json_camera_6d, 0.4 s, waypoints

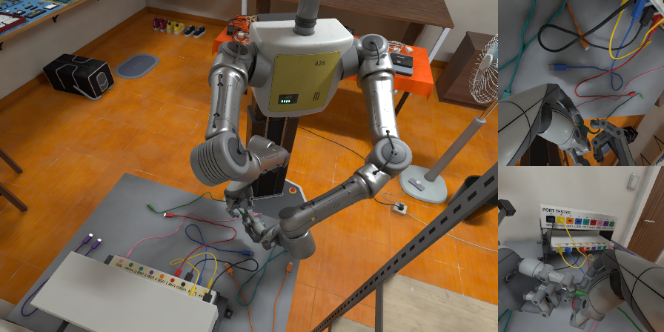R -24 164 941, 10 92 39, -83 29 -48, 10, tips 17 32 122, 18 69 124, 7 47 80, -11 43 71. L -15 166 932, -60 -62 50, 18 -71 -68, 0, tips 18 -42 122, 19 -62 123, 7 -48 68, -11 -46 60. Base. Camera 923, 4 -65 -76
{"right": {"position": [-0.024, 0.164, 0.941], "rotation": [0.549, 0.273, -0.790, -0.830, 0.292, -0.475], "gripper": 0.010, "thumb": [0.017, 0.032, 0.122], "index": [0.018, 0.069, 0.124], "middle": [0.007, 0.047, 0.080], "ring": [-0.011, 0.043, 0.071]}, "left": {"position": [-0.015, 0.166, 0.932], "rotation": [-0.777, 0.320, -0.543, 0.179, -0.715, -0.676], "gripper": 0.000, "thumb": [0.018, -0.042, 0.122], "index": [0.019, -0.062, 0.123], "middle": [0.007, -0.048, 0.068], "ring": [-0.011, -0.046, 0.060]}, "base": [0.000, 0.000, 0.000]}

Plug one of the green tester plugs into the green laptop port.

{"right": {"position": [-0.026, 0.165, 0.942], "rotation": [0.559, 0.267, -0.785, -0.822, 0.302, -0.483], "gripper": 0.002, "thumb": [0.017, 0.037, 0.122], "index": [0.018, 0.062, 0.124], "middle": [0.007, 0.047, 0.080], "ring": [-0.011, 0.043, 0.071]}, "left": {"position": [-0.015, 0.167, 0.932], "rotation": [-0.777, 0.320, -0.542, 0.176, -0.716, -0.676], "gripper": 0.000, "thumb": [0.019, -0.051, 0.118], "index": [0.021, -0.051, 0.118], "middle": [0.007, -0.048, 0.068], "ring": [-0.011, -0.045, 0.061]}, "base": [0.000, 0.000, 0.001]}
